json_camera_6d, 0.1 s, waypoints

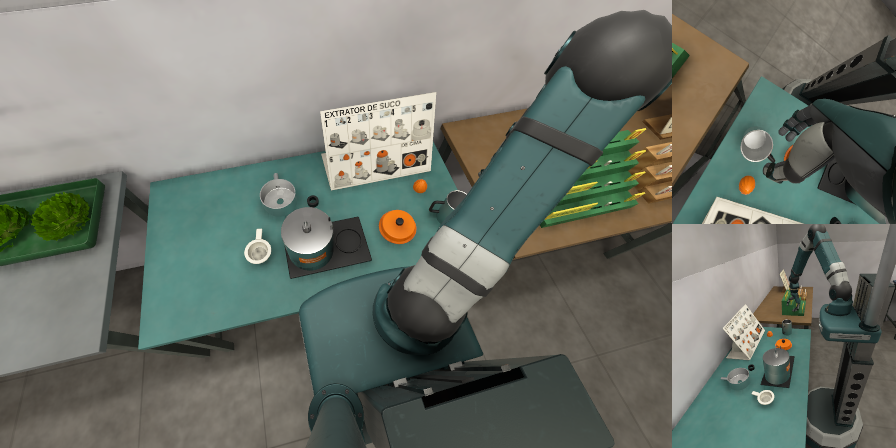R 424 -111 841, 0 -17 99, 0 99 17, 50, tips 15 15 124, 21 79 125, 4 80 125. Base. Head -14 63. Camera 961, 0 -46 -89
{"arm": {"position": [0.424, -0.111, 0.841], "rotation": [1.000, -0.004, 0.003, 0.004, 0.985, 0.171], "gripper": 0.050, "thumb": [0.015, 0.015, 0.124], "index": [0.021, 0.079, 0.125], "middle": [0.004, 0.080, 0.125]}, "base": [0.000, 0.000, 0.000], "head": [-0.248, 1.098]}

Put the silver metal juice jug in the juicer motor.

{"arm": {"position": [0.424, -0.098, 0.866], "rotation": [1.000, -0.010, 0.002, 0.010, 0.985, 0.171], "gripper": 0.050, "thumb": [0.015, 0.014, 0.124], "index": [0.021, 0.079, 0.125], "middle": [0.004, 0.080, 0.125]}, "base": [0.001, 0.000, 0.000], "head": [-0.241, 1.096]}
